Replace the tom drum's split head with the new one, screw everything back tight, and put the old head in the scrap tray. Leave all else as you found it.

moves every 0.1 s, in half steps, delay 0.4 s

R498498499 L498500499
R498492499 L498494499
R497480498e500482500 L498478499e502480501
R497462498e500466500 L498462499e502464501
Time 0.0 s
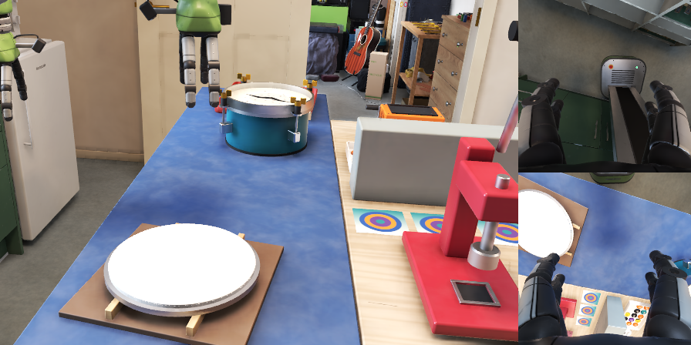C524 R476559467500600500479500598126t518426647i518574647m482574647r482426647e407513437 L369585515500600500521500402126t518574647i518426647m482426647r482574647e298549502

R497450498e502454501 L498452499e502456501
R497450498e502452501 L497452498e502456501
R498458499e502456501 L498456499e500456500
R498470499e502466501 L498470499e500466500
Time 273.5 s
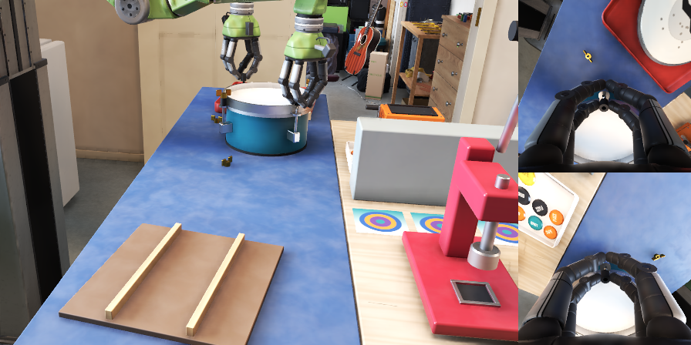C524 R526581534500600500415500447000t518496646i518509646m482514647r482488646e448515528 L488581594500600500585500553000t518508646i518495646m482486647r482513646e417543614

R497510501 L497510501
L497502501
R497498501
hold
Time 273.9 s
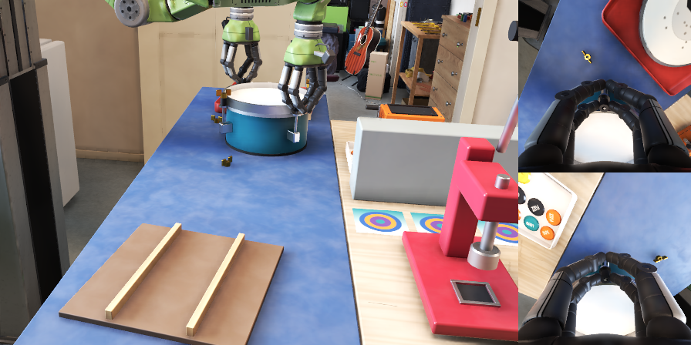C524 R526584533500600500415500447000t518496646i518509646m482514647r482488646e448516528 L488584594500600500585500553000t518508646i518495646m482486647r482513646e417545614

hold
Rt500502499 Lt500498499i500503499r500495498
Rt500496499i500502499m500498498r500501499 Lt500503500i500497500m500502499r500498499
Rt500488500i500508500m500502499r500496500 Lt500509501i500489501m500498500r500503500
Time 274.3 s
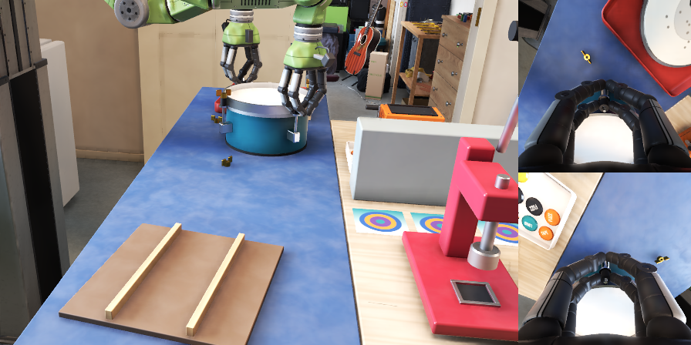C524 R525585534500600500415500447000t518496646i518509646m482514647r482488646e448517528 L488585594500600500585500553000t518508646i518495646m482486647r482513646e417545614

Rt500485500i500512501m500505500r500494500 Lt500512500i500485500m500495500r500506500
Ri500510501r500494500 L497500501t500509500m500495500r500506500
Li500494500r500504500
R497496501i500502500r500498500 L497496501m500499500
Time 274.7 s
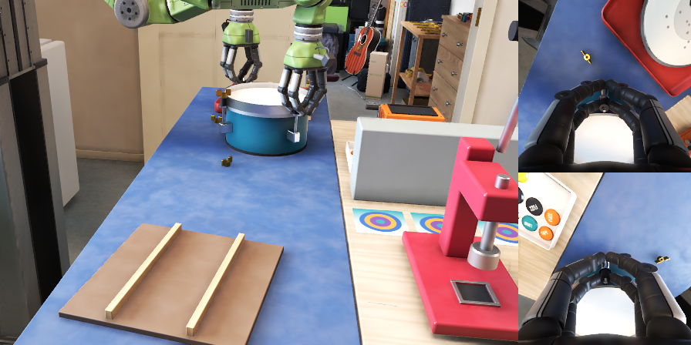C524 R525585534500600500415500447000t518493646i518509646m482514646r482487646e448517528 L488585594500600500585500553000t518509646i518493646m482486647r482513646e417545614

R497486501 L498490499
R492472498500504500500t500501500i500499500 L497480501
R481456493498516499500 L495466501500496500500t500499500i500501500
R460454485498532499500 L482460503500486500500
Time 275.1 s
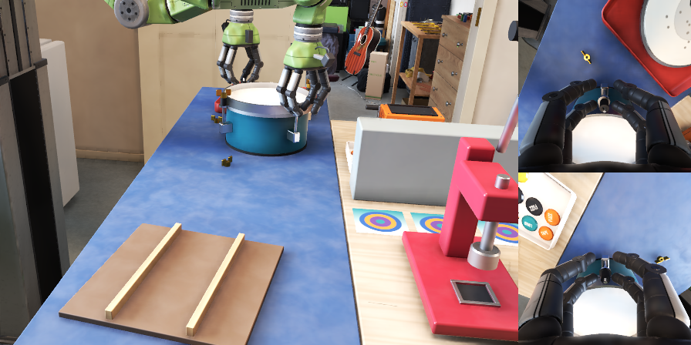C524 R525585534500600500415500447024t518480646i518520647m482519647r482481646e448517528 L488585594500600500585500553024t518520646i518480646m482481647r482519646e417546614

R425472473500556500500 L457466509500460500500
R398492464501574503500 L437482515500440500500
R385504463501582503500 L432506515500436500500
R388516465499582502500 L442532514499444502500
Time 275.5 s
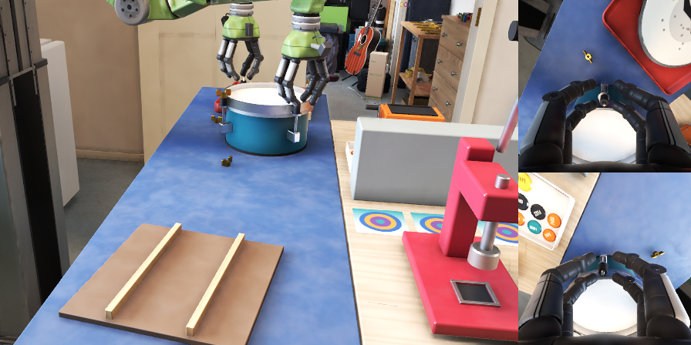C524 R523578533501600500411501454023t518481646i518520647m482519647r482481646e446516528 L487580594500600500583500555023t518520646i518481646m482481647r482519646e417543614

R402536469501574503500 L462560509499462502500
R420556474500564504500 L482578506499478502500
R440578482500550504500 L495582501501490503500
R458592488499536502500 L497578501500494500500
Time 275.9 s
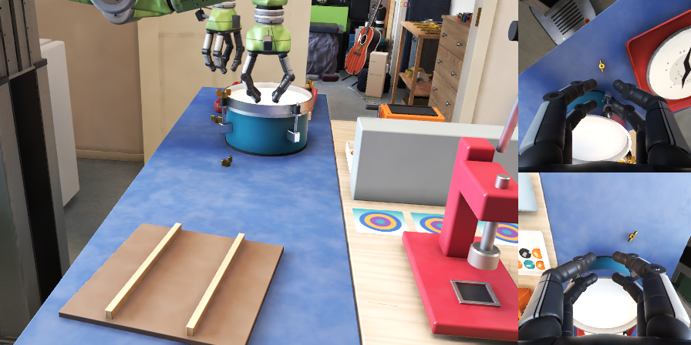C524 R502577525502600500400502507023t518481646i518519647m482519647r482481646e428525524 L475579597501600500554500584022t518519646i518481646m482481647r482519646e407544617

R474588493499522502500 L496566500
R485572498500512500500 L496550500501498498500
R491550499 L496532500
R496528500500502500500 L497518501
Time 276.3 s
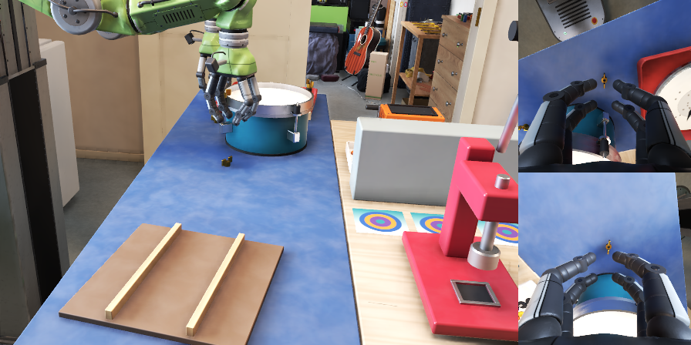C524 R487590520500600500412500548023t518481646i518519647m482519647r482481646e411535523 L471595598499600500541500591022t518519646i518481646m482481647r482519646e402554619

R499512502 L497506501498500499500
R499502502
hold
hold
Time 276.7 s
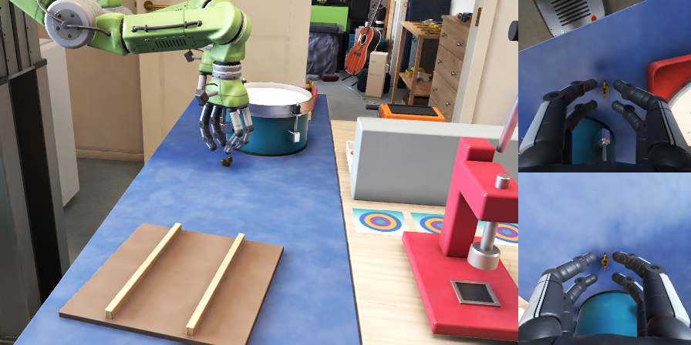C524 R484604519500600500417500555023t518481646i518519647m482519647r482481646e407542523 L471605597500600500539500592022t518519646i518481646m482481647r482519646e399558619

hold
R497506501501500498500 L499506502
R499514502 L499514502
R499520502 L498520499
R499522502 L498524499
